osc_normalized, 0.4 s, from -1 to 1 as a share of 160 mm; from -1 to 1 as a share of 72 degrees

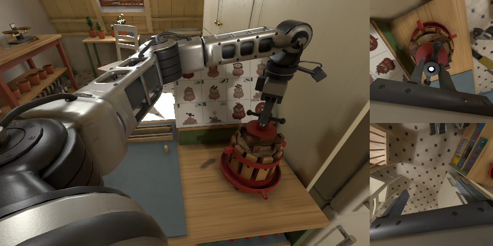R 369 -283 429, 0 0 -100, 0 100 0, 110. L 538 255 253, 0 0 -100, -92 -40 0, 32. Base. Head 52 37. Camera 95 69 541, 50 63 -60, 78 -62 0

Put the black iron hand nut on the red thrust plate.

[0.000, 0.000, 0.000, 0.000, 0.000, 0.000, -1.00, 0.002, 0.001, -0.003, -0.002, 0.002, -0.004, -0.94, 0.000, 0.000, 0.000, 0.000, 0.000]
